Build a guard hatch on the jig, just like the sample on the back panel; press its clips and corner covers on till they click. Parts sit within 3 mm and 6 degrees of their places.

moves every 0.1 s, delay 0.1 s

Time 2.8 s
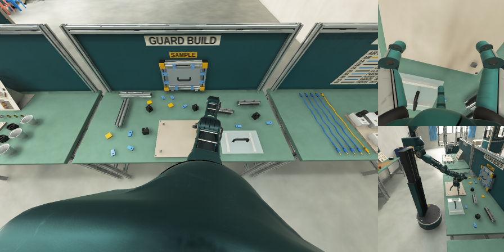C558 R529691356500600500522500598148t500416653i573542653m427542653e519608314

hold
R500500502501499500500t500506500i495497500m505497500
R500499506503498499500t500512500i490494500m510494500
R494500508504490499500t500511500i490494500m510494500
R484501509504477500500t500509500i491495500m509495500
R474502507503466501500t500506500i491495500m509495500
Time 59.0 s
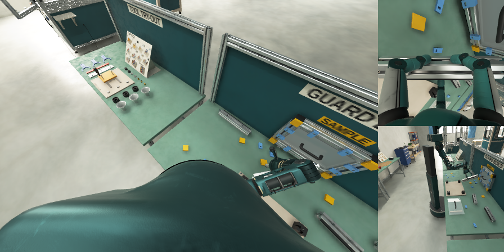C558 R624672284552585506574458448055t500468650i527515650m461523652e546633255

R500503457509531517500
R493506458508531518500
R486510460507529519500
R478515463506528521500
R476519471504522519500
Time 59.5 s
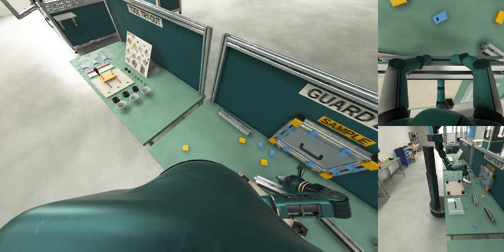C558 R620677262521598499542490410055t500468650i527515650m461523652e550631245

R478519481502512514500
R484516490501505509500
R490511496500501505500
R495505499
R498501500499499501500
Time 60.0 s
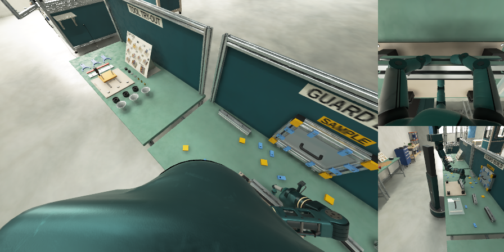C558 R611686254501600500527500404055t500468650i527515650m461523652e549632242

hold
hold
hold
R501499500499501500500
R502499500497501500500
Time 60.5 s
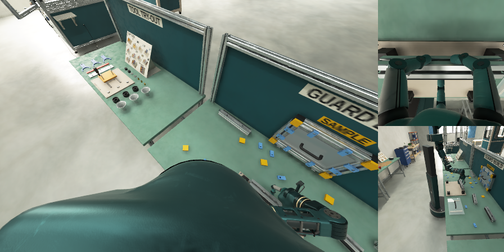C558 R611686254500600499527499404055t500468650i527515650m461523652e550632242

hold
R501499500
R500502500
R499504500
R497503501
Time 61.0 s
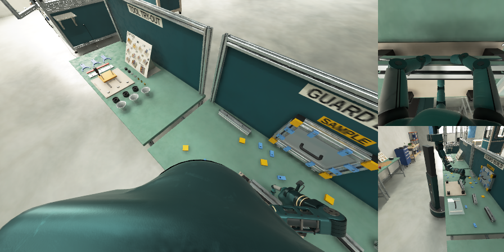C558 R612688254500600497527497404055t500468650i527515650m461523652e550632242

R497500502
R499500501501500501500
R500502500502500502500
R500503499
R500502499
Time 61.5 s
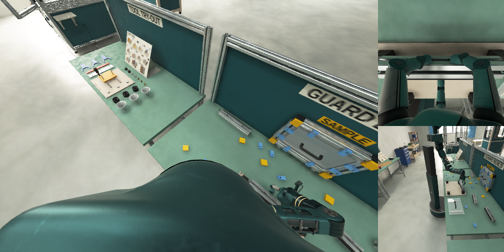C558 R611690255499600499527499404055t500468650i527516650m461523652e551631242

hold
hold
hold
hold
R500500500
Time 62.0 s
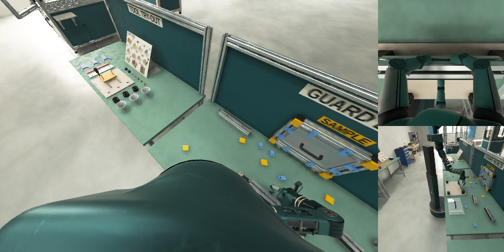C558 R611690254499600499527499404055t500468650i527515650m461523652e551631242

R500502500
R500503500
R499503500
R499503500
R499504500
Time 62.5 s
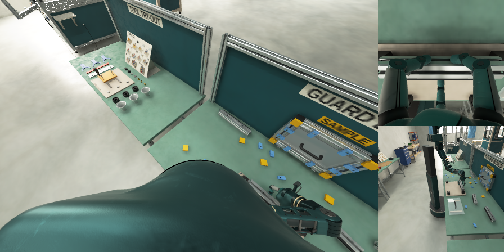C558 R611692254499600499527499404055t500468650i527515650m461523652e551631242

R500502500
hold
hold
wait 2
R499503500
R499508500
